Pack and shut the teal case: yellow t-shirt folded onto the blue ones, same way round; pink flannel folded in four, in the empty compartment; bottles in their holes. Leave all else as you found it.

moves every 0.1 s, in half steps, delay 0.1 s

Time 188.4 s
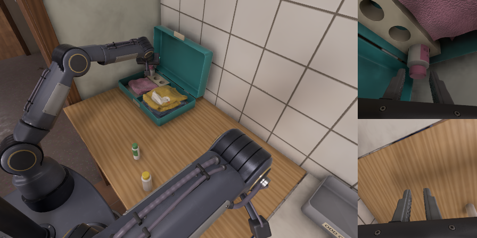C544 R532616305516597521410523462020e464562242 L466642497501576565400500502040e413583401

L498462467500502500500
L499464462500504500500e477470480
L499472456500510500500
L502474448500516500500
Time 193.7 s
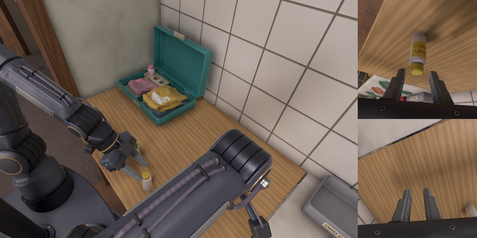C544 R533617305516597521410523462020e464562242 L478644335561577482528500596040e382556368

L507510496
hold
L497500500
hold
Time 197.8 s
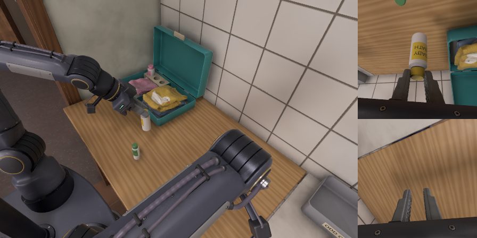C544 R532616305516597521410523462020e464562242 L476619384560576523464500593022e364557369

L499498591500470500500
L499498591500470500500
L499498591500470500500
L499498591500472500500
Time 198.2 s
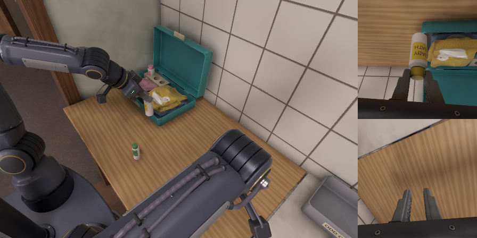C544 R533616305516597521410523462020e464562242 L476619404553577536444501583022e370557371

L499498594502470499500
L499500591502470499500
L498498589500470500500
L498498586500472500500
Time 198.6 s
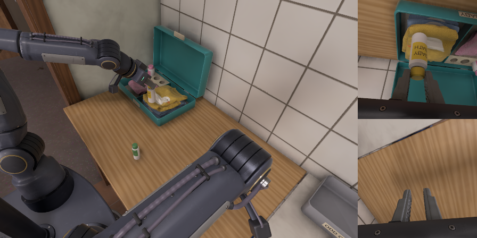C544 R533617305516597521410523462020e464562242 L476619425544577547427501568022e378557374

L496498588503472500500
L495498586503474500500
L495498583500478500500
L494500585500480500500
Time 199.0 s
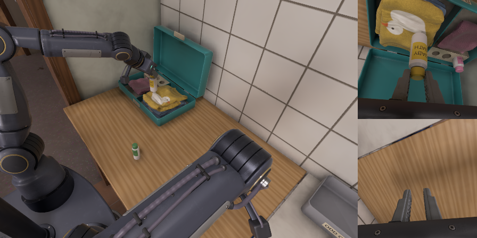C544 R533617305516597521410523462020e464562242 L476619444534577554415500552022e387559378

L497500585502480499500
L495502583502482499500
L494506582500482500500
L496506578500482500500
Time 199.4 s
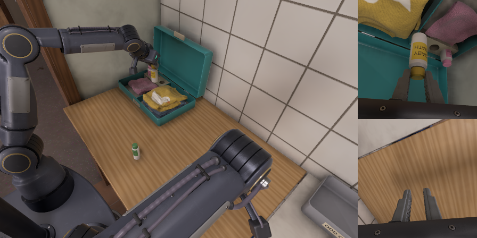C544 R533616305516597521411523462020e464562242 L475620463525577559408500540022e396564385

L496506572502482499500
L495506565502484499500
L494508561500484500500
L496510551500486500500
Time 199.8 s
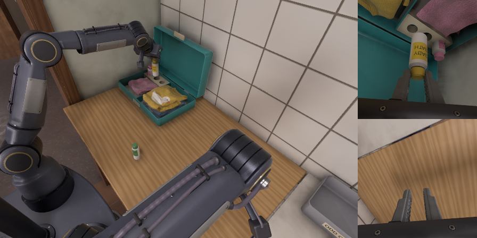C544 R532616305516597521411523462020e464562242 L475622478518577561404500527022e405571391

L495510544502486499500
L495512536502490499500
L494516529500492500500
L496526522
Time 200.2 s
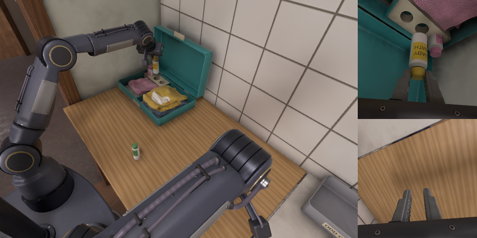C544 R532616305516597521410523462020e464562242 L474625486513577563402501519022e410576396

L497534518
L496538514
L498534510
L498520504
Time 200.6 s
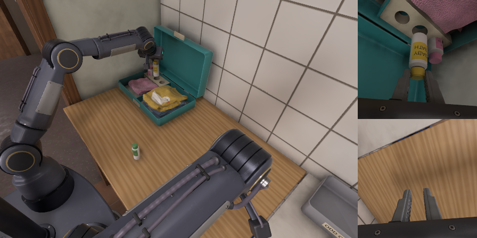C544 R532616305516597521410523462020e464562242 L474633490512577563402500519022e412579398

hold
hold
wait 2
L499502498
L500506500
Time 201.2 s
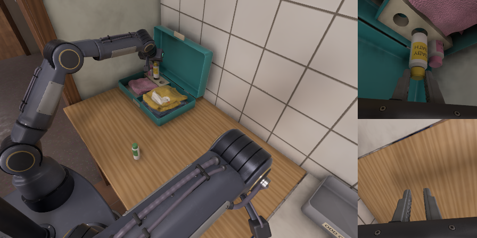C544 R533616305515597521410523462020e464562242 L474634490512577563402500519022e412579398

L500508500
L500508500501500502500
hold
hold
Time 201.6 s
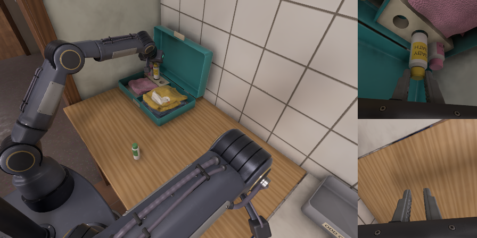C544 R533617305515597521410523462020e464562242 L474637490512577563402500519022e413580398

hold
L497502497
L497506497
L499506498
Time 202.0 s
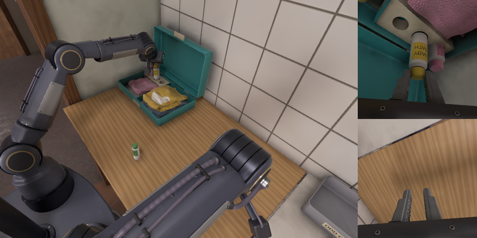C544 R533616305515597521410523462020e464562242 L474637490512577563402500519022e413580398

L499506498
L497504497
hold
hold
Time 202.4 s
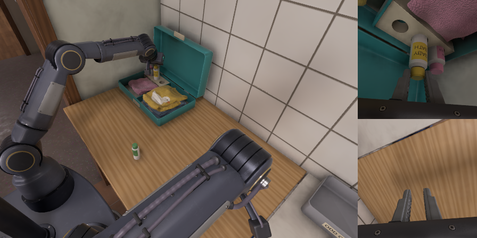C544 R532616305515597521410523462020e464562242 L474638490512577563402499519022e413580398

hold
L497502500
L497508500
L497514500
L499516498
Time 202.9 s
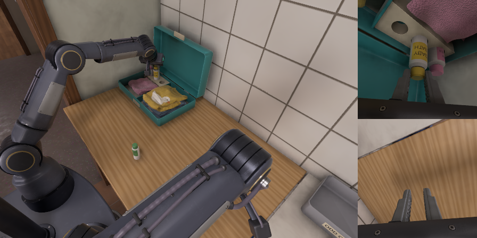C544 R533616305515597521410523462020e464562242 L474640490512577563402500519022e413580398

L499516498
L499516498
L497514500
L497510500
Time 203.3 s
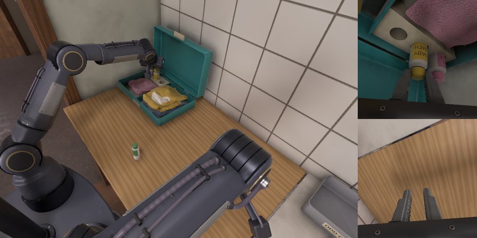C544 R533616305515597521410523462020e464562242 L474644490512577563402500519022e414581399

L499504498
hold
hold
L499502498500500500512
hold
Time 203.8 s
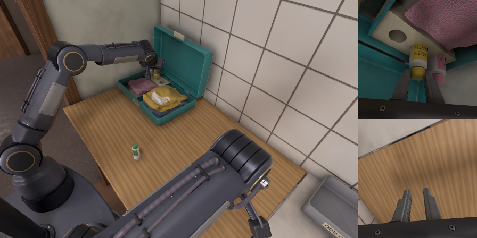C544 R532616305515597521410523462020e464562242 L474645490512576563402499519022e414581399

hold
hold
hold
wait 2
L496482493
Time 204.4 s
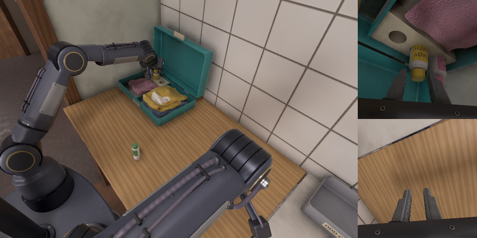C544 R533616305515597521410523462020e464562242 L474645490512577563402499519034e414581399

L494464484
L493456477
L493456474499500498500
L494460471
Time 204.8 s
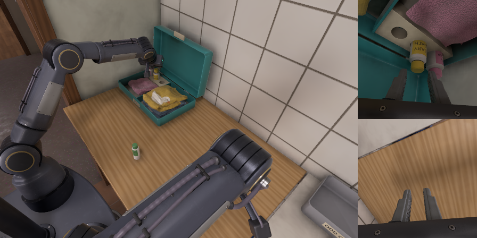C544 R532616305515597521410523462020e464562242 L474638486512577563402500519034e411577395

L493466464500502500500
L492474457500510500500
L491480450500514500500
L490482440500516500500
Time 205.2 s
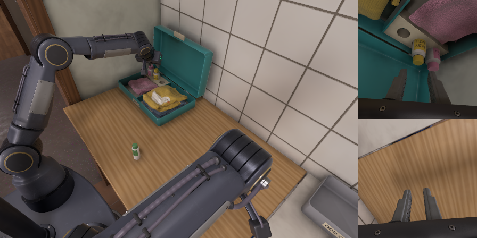C544 R533617305515597521410523462020e464562242 L472631478515577562403500523034e405570390

L492484433500518500500
L490484424500520500500
L490486418500520500500
L489486411499520498500
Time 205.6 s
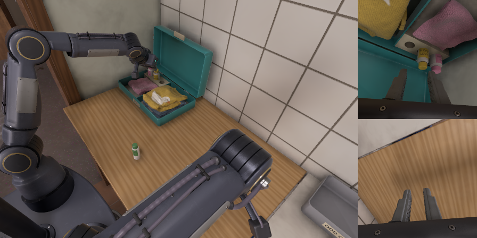C544 R533617305515597521410523462020e464562242 L470628462524576560407500537034e394562382

L488490413500520500500
L488492413500520500500
L488494413498522501500
L488498415498524501500
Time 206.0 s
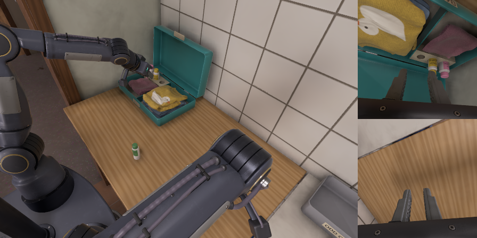C544 R533617305515597521410523462020e464562242 L468626443533576556414500551034e381558375

L487500421500528500500
L487498427499530498500
L487498427499530498500
L488500428500528500500
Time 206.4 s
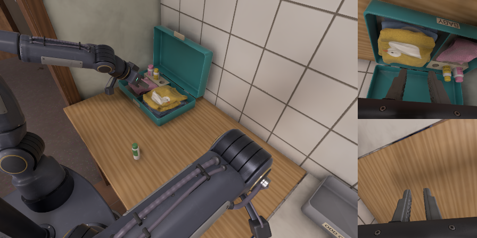C544 R533617305515597521410523462020e464562242 L466626424546576546429501570034e369557371

L488500425498530501500
L488500428498530501500
L486502432500530500500
L486502432500530500500
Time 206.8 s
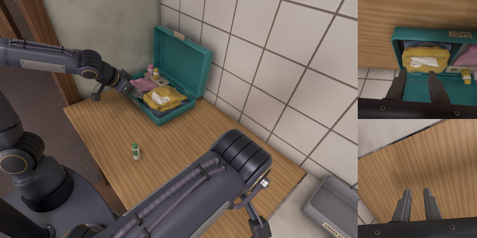C544 R532616305515597521410523462020e464562242 L464626410553576536444500583034e360558368

L486500432500528500500
L488500434500526500500
L488502434497526500500
L489502435497526500500
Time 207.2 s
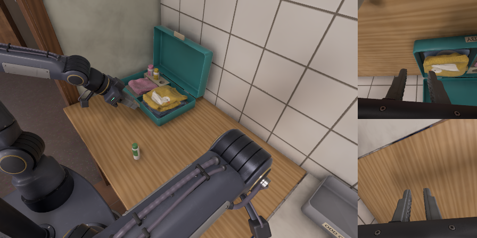C544 R532616305515597521410523462020e464562242 L461627395560576524463500593034e352559366

L490504437500526500500
L492508438500522500500
L490512440500518500500
L490516443500516500500
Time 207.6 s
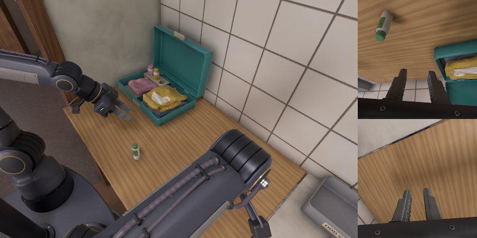C544 R532616305515597521410523462020e464562242 L459629380564576512481500598034e348560365

L491520444500516500500
L492522448500514500500
L493524453500512500500
L495522457500512500500
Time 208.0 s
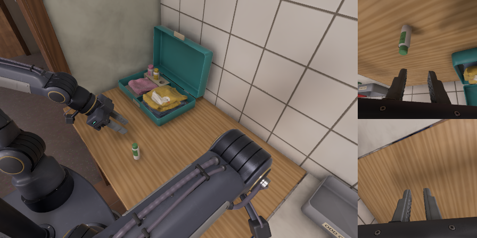C544 R532616305515597521410523462020e464562242 L457633370564576506491500600034e347561365

L495518464498510501500
L496510480
hold
hold
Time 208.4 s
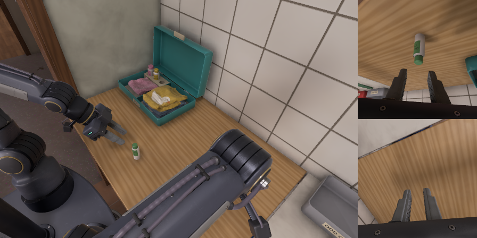C544 R532616305516597521410523462020e464562242 L457636364564577502496500600034e347561365

hold
hold
L506508500
L513518500
L520526501500502500500
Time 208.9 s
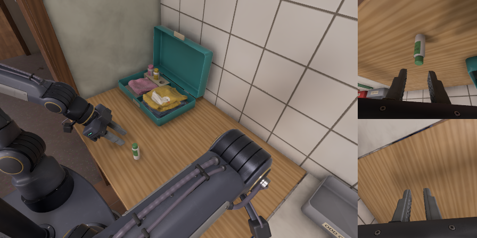C544 R532616305516597521411523462020e464562242 L458638364564577502496500600034e350560366

L522528504
L524530503
L523530502
L518526503
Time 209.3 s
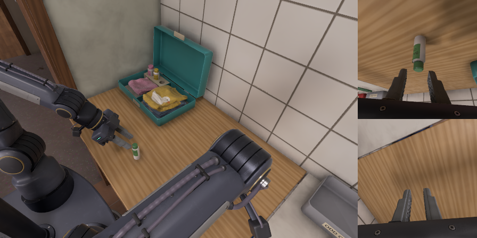C544 R532616305516597521410523462020e464562242 L463644364564577502497500600034e361557368

L515520503
hold
L500502500
hold
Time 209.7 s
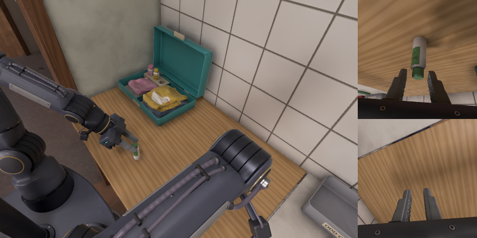C544 R533617305516597521410523462020e464562242 L466648365564577502497500600034e365557369

hold
L500498500500500500496
hold
hold
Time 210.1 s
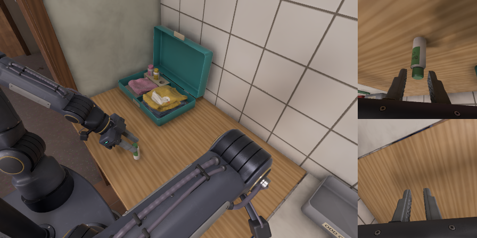C544 R532616305515597521410523462020e464562242 L466648365564577502497500600032e365557369

L497500500500500500496
hold
L497498500500500500496
hold
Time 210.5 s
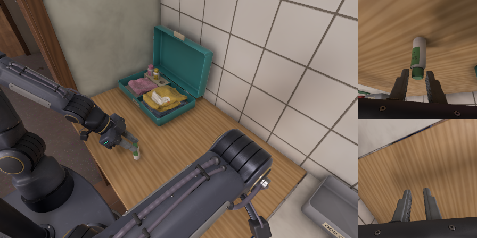C544 R532616305515597521410523462020e464562242 L466648365564577502497500600024e365557369

L499500498502500499496
hold
L499500498500500500496
L498498501
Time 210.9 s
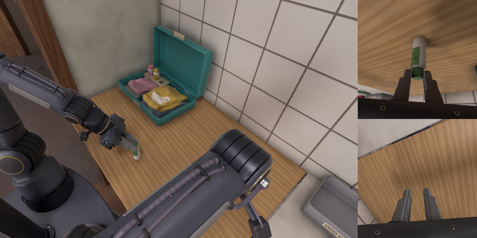C544 R532616305515597521410523462020e464562242 L466648365564576502497500600019e365557369

hold
hold
L499498498500500500496
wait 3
L498480501
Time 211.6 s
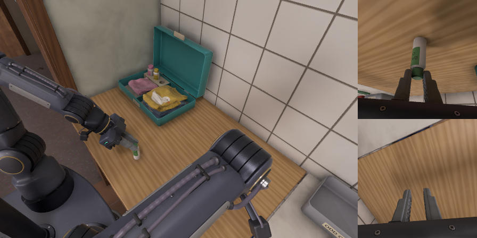C544 R532616305515597521410523462020e464562242 L466648365564577502497500600018e365557369

L498460504
L498452507
L501452510500498500500
L500456513500492500500
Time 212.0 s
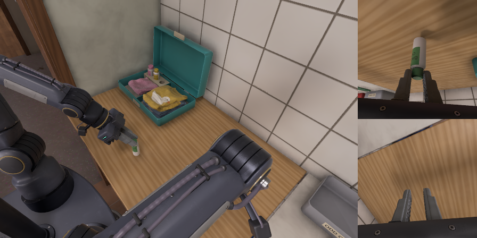C544 R532616305515597521410523462020e464562242 L466640366564577502497500600018e359558368

L502462517500486500500
L504466526500480500500
L505466536502478499500
L503468543502476499500
